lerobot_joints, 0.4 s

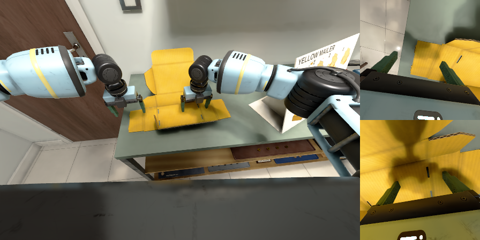R joints 111 18 -97 77 87 -80 49, 568 -83 15, 1 0 -100, 17 -99 0, 110. L joints 122 40 -108 97 94 -75 65, 523 216 44, 0 0 -100, 16 -99 0, 110. Torso joints 413. Base. Head -1 55. Camera 179 -1 469, 57 -1 -82, -2 -100 0
{"right_j1.pos": 110.7, "right_j2.pos": 18.2, "right_j3.pos": -96.6, "right_j4.pos": 76.5, "right_j5.pos": 86.7, "right_j6.pos": -80.4, "right_j7.pos": 49.1, "right_grip.pos": 100, "left_j1.pos": 122.5, "left_j2.pos": 40.3, "left_j3.pos": -108.3, "left_j4.pos": 97.2, "left_j5.pos": 93.5, "left_j6.pos": -75.5, "left_j7.pos": 64.9, "left_grip.pos": 100, "t1.pos": 413.2, "forward.pos": 0.0, "left.pos": 0.0, "turn_left.pos": 0.0, "pan.pos": -1.2, "tilt.pos": 55.4}

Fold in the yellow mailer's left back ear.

{"right_j1.pos": 109.0, "right_j2.pos": 18.4, "right_j3.pos": -97.0, "right_j4.pos": 75.9, "right_j5.pos": 86.4, "right_j6.pos": -78.5, "right_j7.pos": 47.8, "right_grip.pos": 100, "left_j1.pos": 119.0, "left_j2.pos": 33.5, "left_j3.pos": -107.3, "left_j4.pos": 75.5, "left_j5.pos": 96.6, "left_j6.pos": -75.7, "left_j7.pos": 50.1, "left_grip.pos": 100, "t1.pos": 412.7, "forward.pos": 0.0, "left.pos": 0.1, "turn_left.pos": 0.0, "pan.pos": -1.3, "tilt.pos": 55.3}
